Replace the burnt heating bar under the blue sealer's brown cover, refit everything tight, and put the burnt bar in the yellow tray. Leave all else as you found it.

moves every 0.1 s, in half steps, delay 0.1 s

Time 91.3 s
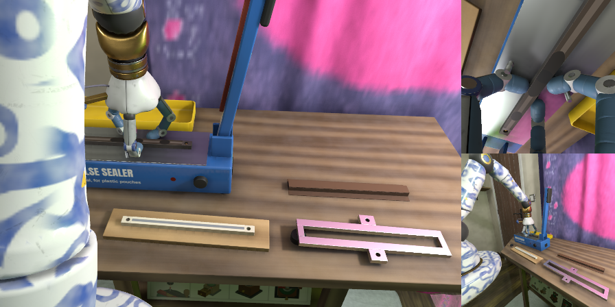C540 R465611387500600500504500600020t500481631i515509630m485509630e471503320

Rt500504498i495497498m505497498
Rt500505498
Ri497497499m503497499
Rt500506498i497496499m503496499
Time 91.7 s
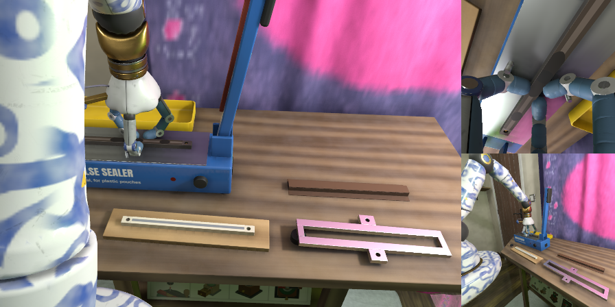C540 R465611387500600500504500600014t500482632i511508630m489508630e471503320

hold
Ri496496498m503496498
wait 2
R500498500
R500490500
R500484500
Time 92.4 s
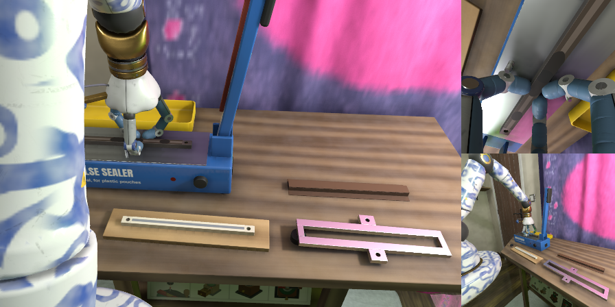C540 R465610387500600500504500600013t500482632i510508630m489508630e471502319

R500480500
R500478500
R500476500
R500486500
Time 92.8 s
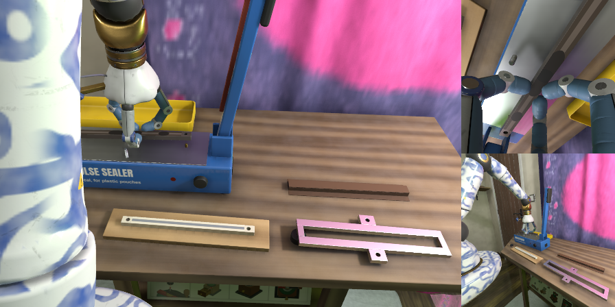C540 R465605387500600500504500600013t500482632i510508630m490508630e471501317

hold
R500502500499500502500
hold
hold
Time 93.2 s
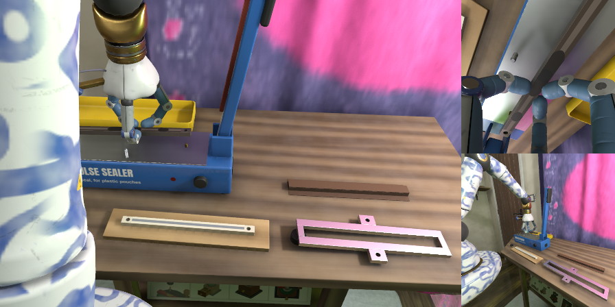C540 R465605387500600500504500600013t500482632i509508630m490508630e471501317

R496494521
R490488548
R482494580
R477510600501498498500
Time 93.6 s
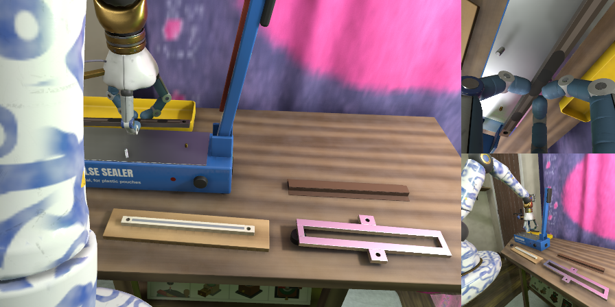C540 R463603396500600500504500600013t500482632i509508630m490508630e471505323

R477526608
R477538608
R476542605
R476544605
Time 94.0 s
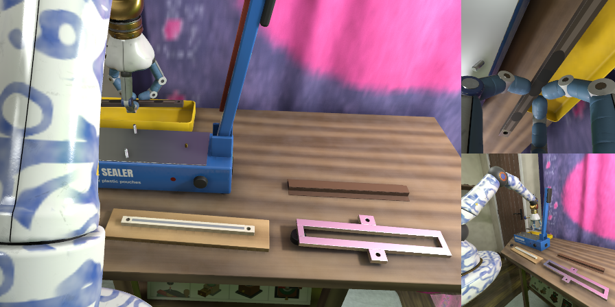C540 R458609418500600499503501600013t500482632i509508630m490508630e468521342

R479536585
R485528563503498499500
R493516535
hold
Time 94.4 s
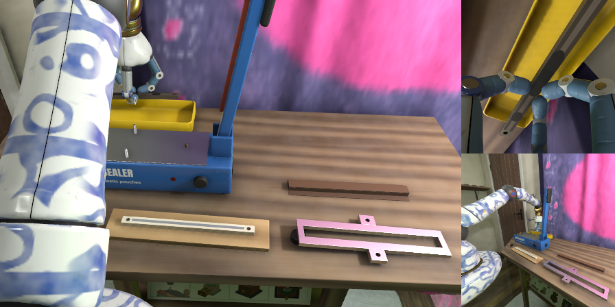C540 R455615432501600499502501600013t500482632i509508630m490508630e465536353

hold
hold
R500520500
R497540501
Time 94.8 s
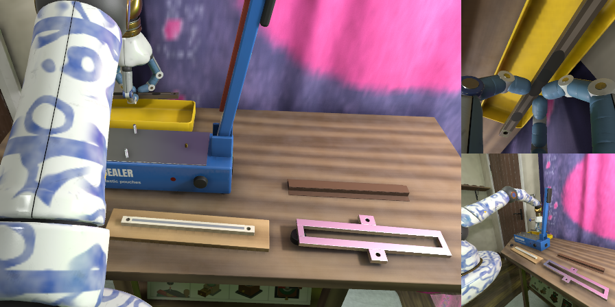C540 R455616432501600500502500600013t500482632i509508630m490508630e465536353

R497550501
R500548500
R501536498
R500524500
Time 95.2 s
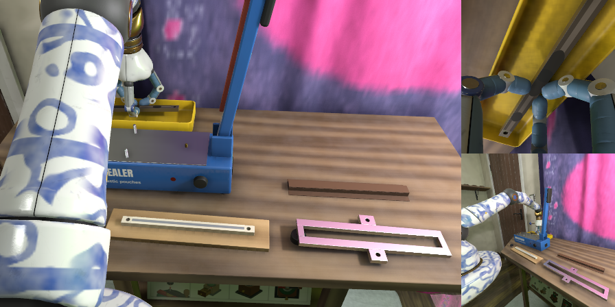C540 R454625432501600500502500600013t500482632i509508630m490508630e465540355

R500514500
hold
hold
hold
hold
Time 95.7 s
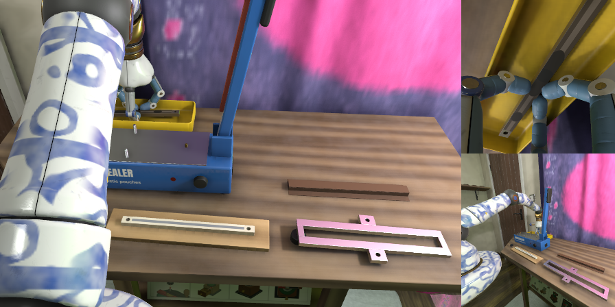C540 R454627432501600500502500600013t500482632i509508630m490508630e465540355

Rt500503498i499498499m501498499
Rt500501500i499500500m501500500
Rt500499500i501500500m499500500
Rt500498500i502501500m498501500
Rt500497500i503501500m497501500
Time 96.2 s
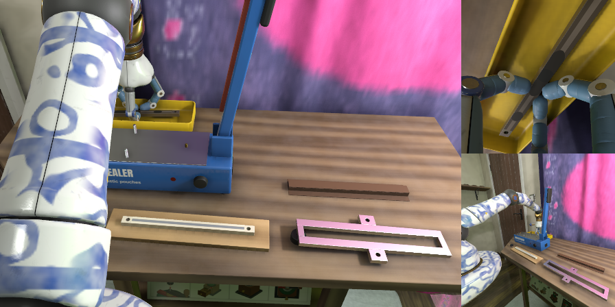C540 R454627432501600500502500600014t500482632i510509630m489509630e465540355

Rt500498500
R500502500t500498500
Rt500498500
R500488500m499502500
